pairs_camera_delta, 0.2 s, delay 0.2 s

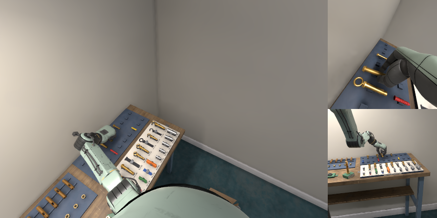R -357 184 991, -14 53 84, 53 -67 51, 1, tips 19 40 148, 22 69 150, 8 51 83, -13 49 73. Base. Camera 910, 0 -65 -76

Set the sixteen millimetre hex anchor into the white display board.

position x=+40 y=-2 z=-54 rotation rx=+0.5 ry=-0.7 rz=+0.5 grip=-1 thumb thumb_x=+3 thumb_y=+14 thumb_z=-4 index index_x=+2 index_y=-15 index_z=-6 middle middle_x=+0 middle_y=+0 middle_z=-5 ring ring_x=+0 ring_y=+1 ring_z=-4
